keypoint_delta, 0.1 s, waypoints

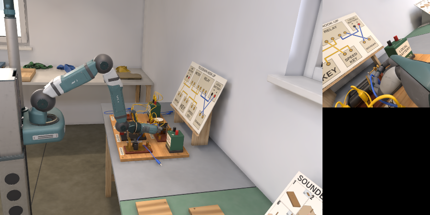R 38 675 1558, 54 28 79, 83 0 -56, 0, tips 19 38 106, 19 52 108, 7 45 63. Base. Camera 755, 2 33 94, 100 -7 0

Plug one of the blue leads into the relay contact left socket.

R500498498498501501498501501t502523484i505478481m500500500 B500500500
